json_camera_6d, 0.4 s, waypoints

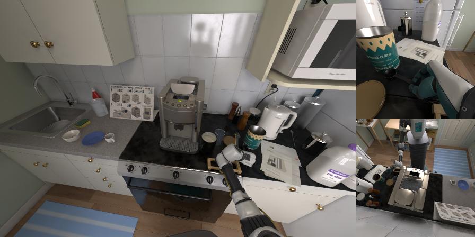R 424 243 764, 22 33 92, 94 17 -29, 1, tips 18 34 124, 16 57 125, 6 44 68, -10 40 60, -21 40 54. Base. Camera 1575, 0 -80 -60
{"arm": {"position": [0.424, 0.243, 0.764], "rotation": [0.250, -0.928, 0.274, 0.943, 0.169, -0.288], "gripper": 0.001, "thumb": [0.018, 0.034, 0.124], "index": [0.016, 0.057, 0.125], "middle": [0.006, 0.044, 0.068], "ring": [-0.010, 0.040, 0.060], "little": [-0.021, 0.040, 0.054]}, "base": [0.000, 0.000, 0.000]}

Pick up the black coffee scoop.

{"arm": {"position": [0.424, 0.234, 0.757], "rotation": [0.251, -0.926, 0.281, 0.943, 0.168, -0.289], "gripper": 0.000, "thumb": [0.017, 0.056, 0.116], "index": [0.020, 0.035, 0.116], "middle": [0.006, 0.045, 0.063], "ring": [-0.010, 0.041, 0.057], "little": [-0.021, 0.042, 0.051]}, "base": [0.000, 0.000, 0.000]}
